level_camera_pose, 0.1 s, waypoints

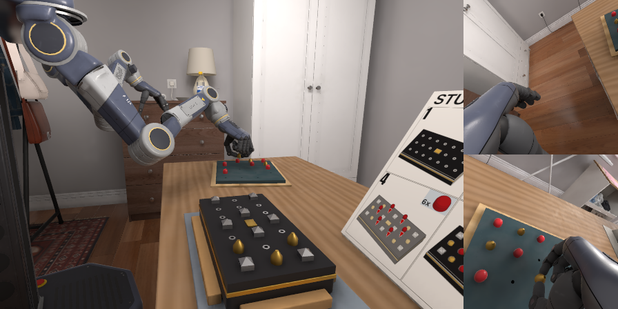R 26 200 877, 0 100 0, 95 0 -30, 3, tips 18 33 106, 18 59 108, 6 44 68, -9 40 60, -21 40 54. L -336 54 1105, 1 100 -1, -85 0 -52, 96, tips 15 12 123, 21 -106 124, 4 -106 125, -13 -107 122, -28 -104 102. Base. Camera 248, 0 21 98, 100 0 0
R507550469500600500595500470003t500500500i500500500m500500500r500500500l500500500 L416514526501600499415500448096t500500500i500500500m500500500r500500500l500500500 B500500500

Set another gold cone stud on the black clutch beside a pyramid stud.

R508548450500600500595500470000t500503499i501497499m500501497r499500498l500501498
